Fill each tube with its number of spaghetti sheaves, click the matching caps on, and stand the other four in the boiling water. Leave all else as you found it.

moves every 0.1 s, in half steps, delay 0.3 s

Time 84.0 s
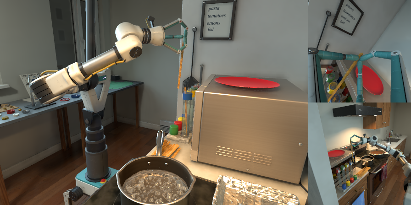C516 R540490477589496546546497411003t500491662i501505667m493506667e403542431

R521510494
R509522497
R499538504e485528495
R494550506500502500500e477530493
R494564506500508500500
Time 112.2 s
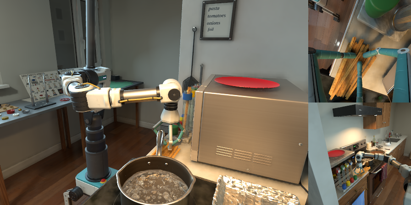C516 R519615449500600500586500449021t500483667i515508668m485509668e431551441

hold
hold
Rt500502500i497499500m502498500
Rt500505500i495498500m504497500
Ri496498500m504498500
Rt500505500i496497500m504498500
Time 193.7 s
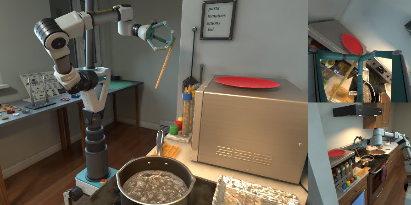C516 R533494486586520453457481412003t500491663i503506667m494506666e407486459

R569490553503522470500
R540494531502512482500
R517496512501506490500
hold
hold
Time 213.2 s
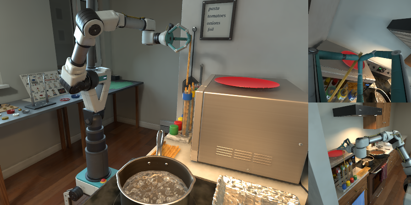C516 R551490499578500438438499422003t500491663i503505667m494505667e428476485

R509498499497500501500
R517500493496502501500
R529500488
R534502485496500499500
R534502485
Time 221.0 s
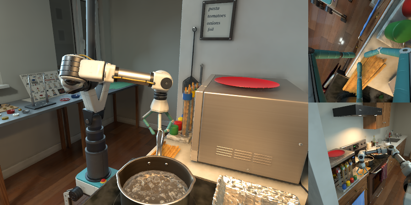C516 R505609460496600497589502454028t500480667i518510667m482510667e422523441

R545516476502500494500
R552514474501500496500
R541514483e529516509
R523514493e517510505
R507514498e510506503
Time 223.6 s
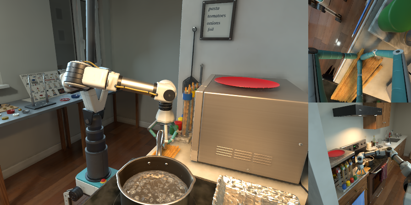C516 R514618455500600500589500454008t500486667i506505667m493505666e427528442

hold
hold
Rt500508496i494493495m504495497
Rt500512493i490490492m509492494
Rt500514491i488489490m511491492
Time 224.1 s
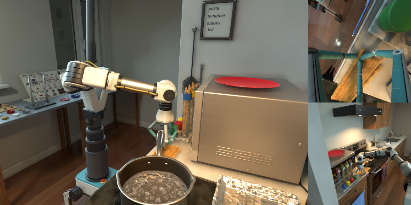C516 R514618455500600500589500454007t500486667i506505667m493505666e427528442

Rt500513492i488491491m511492492
hold
Rt500506498i491492492m509493493
hold
Rt500504500i494493493m506494494
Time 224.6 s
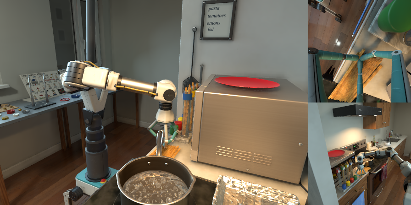C516 R514617455500600500589500454002t500491662i503505667m494506666e427528442

Rt500501502i497495496m503496496
Rt500499504i500496498m500497499
hold
Rt500499502i501497498m500498499
R499500502t500498501i504500499m497500499
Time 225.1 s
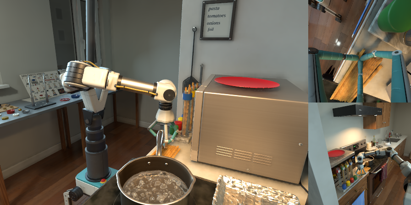C516 R514617455500600500589500454004t500490663i503505667m494506666e427528442

R499498502t500496501i509502500m493502501
Rt500496502i509503502m492503502
R501496503i508503502
R501498503i503502501
hold
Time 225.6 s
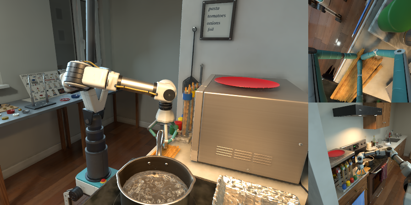C516 R514617455500600500589500454017t500484667i512507667m488507667e427528442

hold
hold
hold
Rt500505500i495497500m504498500
hold
Rt500506500i495497500m504497500
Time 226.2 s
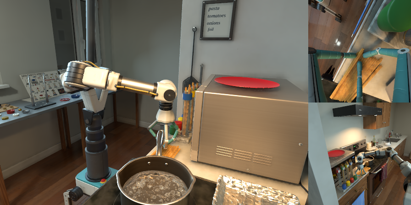C516 R514617455500600500589500454021t500483668i515509668m486508667e427528442

Rt500500499i495497499m504497500
Rm499500500
Ri495496499
Ri496497500m498501500
Ri500499500
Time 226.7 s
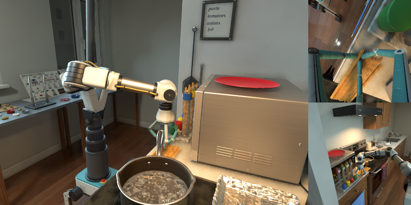C516 R514617455500600500589500454011t500486668i508506668m490506668e427528442

Rt500503498i499498498m504498498
Rt500505497i497496496m506497497
Ri496496497
Rm502498499
Rm500498500
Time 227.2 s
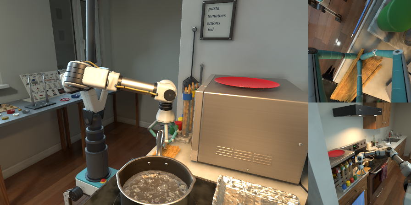C516 R514617455500600500589500454008t500486667i506505667m492505666e427528442

hold
Ri498496498
hold
Rt500506498i497495497m501497499
Rt500510495i492492494m506495496
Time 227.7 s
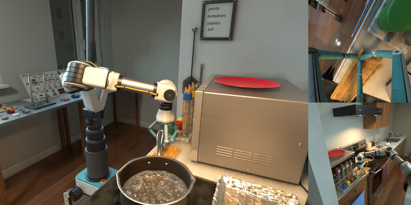C516 R514617455500600500589500454007t500486667i505505667m493505666e427528442

Rt500513492i488489490m511492493
Rt500513492i487490490m512492492
Rt500513494m512492492
Rt500508498i489491491m510492492
hold
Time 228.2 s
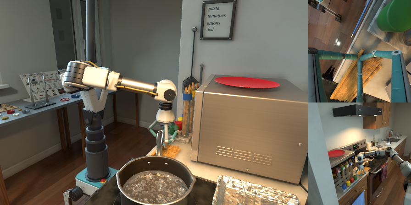C516 R514617455500600500589500454002t500491662i503505667m494505666e427528442

hold
Rt500505500i493492493m507493494
Rt500502501i496494495m503495496
Rt500500502i499495496m501497497
hold
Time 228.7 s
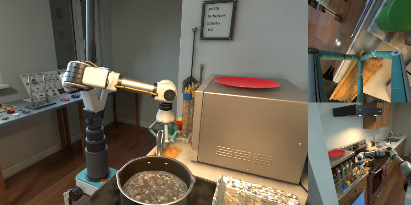C516 R514617455500600500589500454003t500491663i503506668m494506667e427528442

R499494504i498495497
R499492504
R499488504
R500480500
R506470494
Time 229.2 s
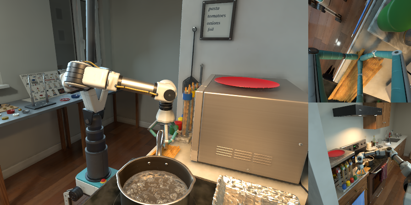C516 R514617455500600500589500454005t500489666i503505667m493506667e427528442

R509464490
R509472492
hold
hold
hold
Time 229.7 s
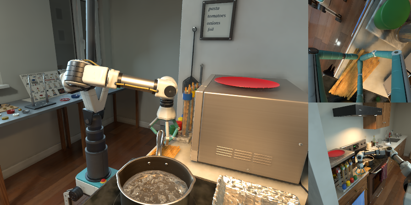C516 R515612454500600500589500454005t500488666i504505668m493504666e428526443

hold
R497500503
R493510510t500504498i496494495m504498498
R487522515
R489526515t500505497i494494494m505497497
R493524510501500498500
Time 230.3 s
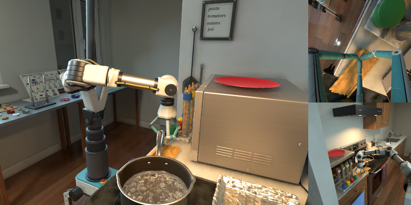C516 R516612454500600500589500454005t500489666i504505668m493504666e428526443

R496514505t500506497i493493493m506496496
hold
Rt500507497i491492493m507495496
Rt500508496i491492492m508495495
Ri490491491m509495495
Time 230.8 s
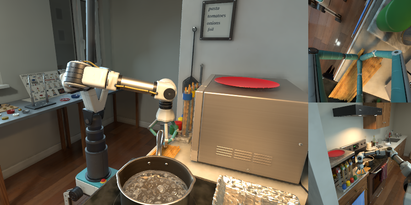C516 R514617455500600500589500454004t500489665i504505668m494504665e427528442

hold
Rt500509495i488490490m510494494
hold
Rt500510495i487490489m511493493
Rt500507497i491492491m508495495
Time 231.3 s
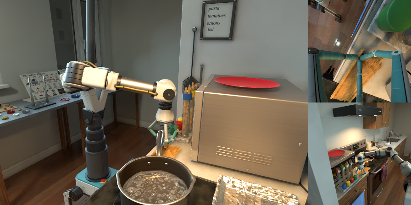C516 R514617455500600500589500454003t500490665i504505668m494504665e427528442

Rt500500501i501497496m500499499
Rt500494503i509502499m493503502
Rt500493504i510503500m491504503
Rt500494503i510503501m491504504
Rt500498501i504502501m495502502
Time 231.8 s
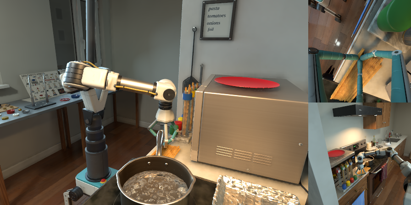C516 R514617455500600500589500454005t500489665i505506667m494504664e427528442

Ri501500500m499500500
Ri499500500
hold
hold
hold
R499500502
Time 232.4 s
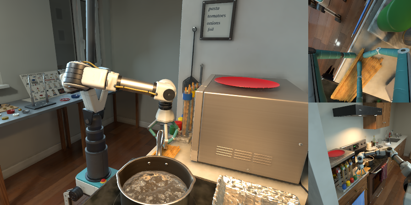C516 R514617455500600500589500454022t500482668i515509668m485508668e427528442

hold
hold
hold
hold
Rt500505500i496498500m504498500
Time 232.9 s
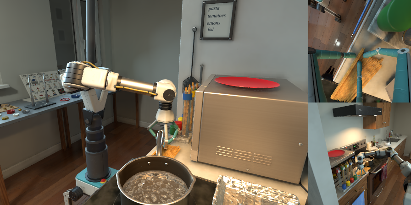C516 R514617455501600500589500454022t500482668i515509668m485508668e427528442

R499498504i496497500m505498500
Rt500506500i496497500m505498500
Rt500501500i496497500m505497500
Rt500500499i495497500m500499500
Ri495497499
Rt500503499i499499499m501498499
Rt500505497i498498497m506497497
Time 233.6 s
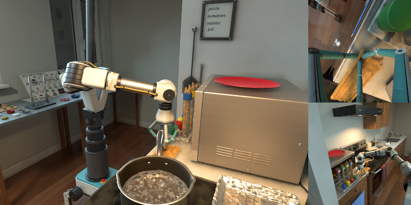C516 R514617455501600500589500454011t500486669i510506668m491506668e427528442

Rt500506497i497497497m507496497
Ri496496497m504496497
Rm502496498
hold
hold
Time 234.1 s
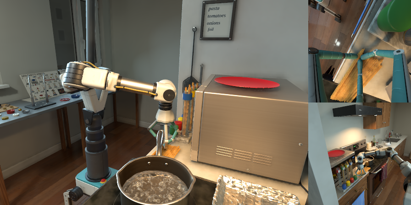C516 R514617455501600500589500454007t500487667i507506667m494506667e427528442

Rt500506497i496496497m503496497
Rt500510494i492493494m508493494
Rt500514492i487491491m513490491
hold
Rt500509496i490491492m509491492
